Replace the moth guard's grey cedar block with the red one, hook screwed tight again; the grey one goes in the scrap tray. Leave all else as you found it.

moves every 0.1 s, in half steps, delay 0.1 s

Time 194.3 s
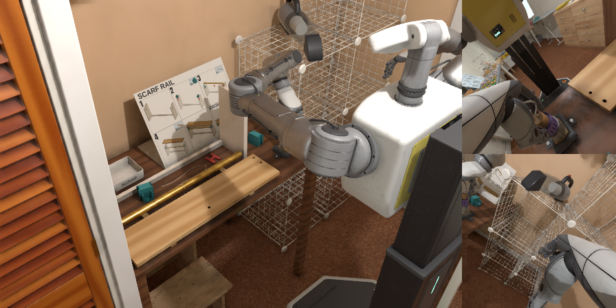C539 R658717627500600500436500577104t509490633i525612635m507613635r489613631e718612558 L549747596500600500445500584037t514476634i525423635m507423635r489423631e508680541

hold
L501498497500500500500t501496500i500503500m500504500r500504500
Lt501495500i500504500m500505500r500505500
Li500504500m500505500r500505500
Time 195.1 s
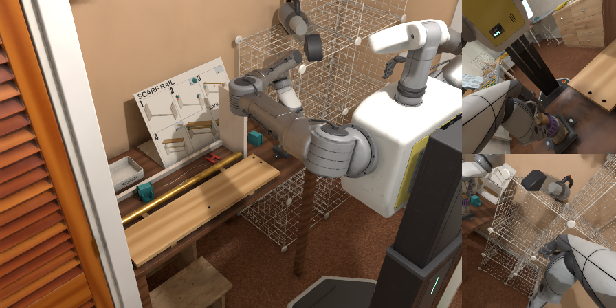C539 R658717627500600500436500577104t509490633i525612635m507613635r489613631e718612558 L549747596500600500445500584023t515470634i525430635m507430636r489431631e508680541

Lt501491498i499504499m500502499r500504500
Lt501489497i499505498m500503498
Lt501489497i499506498
L501498497500476500500t500489497i499507498m499504498e487498491
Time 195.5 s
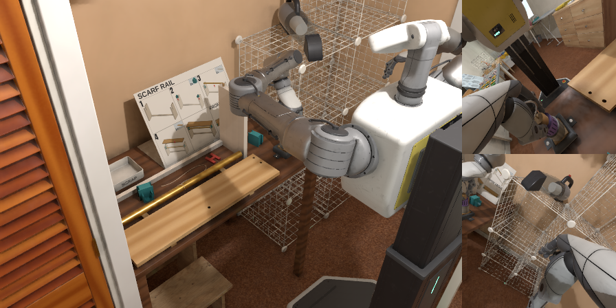C539 R658717627500600500436500577104t509490633i525612635m507613635r489613631e718612558 L549748596500600500445500584021t516468634i525431635m507431635r489435631e508680541

L500498496500432500500t500490497
L497498495502400499500t500488497i499508498m500505499r500501500e418500446
L495498496502388499500t500486496i499509498m500505499
L498498497502386499500t501484495i499511497m500506498e413488427
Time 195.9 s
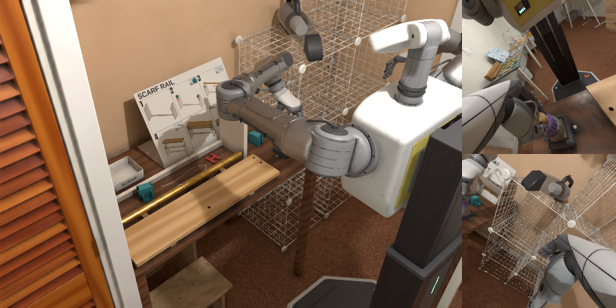C539 R658717627500600500436500577104t509490633i525612635m507613635r489613631e718612558 L549748596499600500411499546020t516467634i525431635m506431635r489435631e499679534

L498498497502386499500t500484495e420470427
L498498497503396498500t500486496i499510497
L500498496503412498500t500487496i498509497m500505498e460440459
L500498496503424498500t500487497m500504499
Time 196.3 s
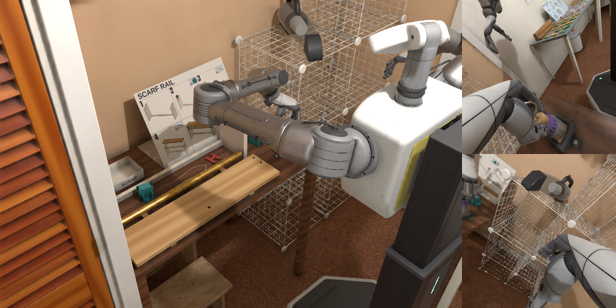C539 R658717627500600500436500577104t509490633i525612635m507613635r489613631e718612558 L549748596498600499404498471019t516467634i526431635m506432635r489436631e483673521

L498498497503430498500t500488497i499508498e491432487
L500500493503434498500t500488497i499508498
L502500492502438499500t499489497
L502500492502438499500t499490497i499507498
